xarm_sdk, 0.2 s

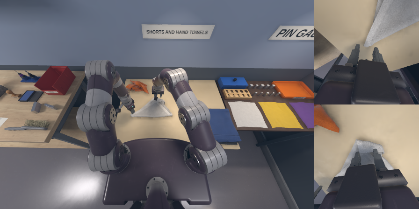R 564 -7 889, 20 0 -98, -1 -100 0, 40. L 422 212 882, 0 0 -100, -68 -73 0, 41. Base. Head 0 58. Camera 13 1 1627, 53 0 -85, 0 -100 0
right.set_servo_cartesian([564.3, -7.2, 889.5, 179.9, -11.4, -0.3])
right.set_gripper_position(358)
left.set_servo_cartesian([421.9, 212.0, 881.9, 179.9, -0.2, -43.0])
left.set_gripper_position(374)
base.move(0.0, 0.0, 0.0)
head.move(-0.1, 57.9)

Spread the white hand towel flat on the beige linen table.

right.set_servo_cartesian([569.4, 3.5, 878.3, 180.1, -12.0, -0.3])
left.set_servo_cartesian([424.9, 206.7, 872.8, 180.2, -0.5, -46.0])
